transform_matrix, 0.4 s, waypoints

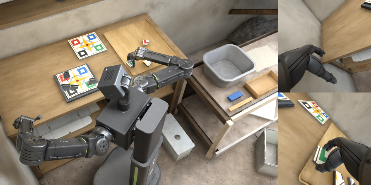R 292 -499 67, -1 0 -100, 85 -53 -1, 49, tips 13 6 104, 20 67 106, 5 68 105, -8 34 48, -18 34 44. L 519 269 110, 0 -1 -100, -98 18 0, 79, tips 13 7 104, 20 -85 106, 5 -85 105, -8 -34 55, -18 -33 50. Base. Camera -333 649 1492, 25 -54 -80, -87 -50 6
right matrix: 0.525 0.851 -0.006 0.292 0.851 -0.525 0.001 -0.499 -0.002 -0.006 -1.000 0.067; gripper: 0.049; thumb: 0.013 0.006 0.104; index: 0.020 0.067 0.106; middle: 0.005 0.068 0.105; ring: -0.008 0.034 0.048; little: -0.018 0.034 0.044
left matrix: -0.178 -0.984 -0.001 0.519 -0.984 0.178 -0.007 0.269 0.007 -0.001 -1.000 0.110; gripper: 0.079; thumb: 0.013 0.007 0.104; index: 0.020 -0.085 0.106; middle: 0.005 -0.085 0.105; ring: -0.008 -0.034 0.055; little: -0.018 -0.033 0.050
base: 0.000 0.000 0.000

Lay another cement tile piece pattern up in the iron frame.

right matrix: -0.086 0.996 0.000 0.341 0.996 0.086 0.003 -0.456 0.003 0.000 -1.000 0.068; gripper: 0.034; thumb: 0.013 0.022 0.103; index: 0.019 0.060 0.105; middle: 0.005 0.060 0.103; ring: -0.009 0.035 0.047; little: -0.018 0.035 0.043
left matrix: -0.178 -0.984 0.000 0.519 -0.984 0.178 -0.007 0.269 0.007 -0.001 -1.000 0.110; index: 0.020 -0.084 0.106; ring: -0.008 -0.034 0.056; little: -0.018 -0.033 0.049
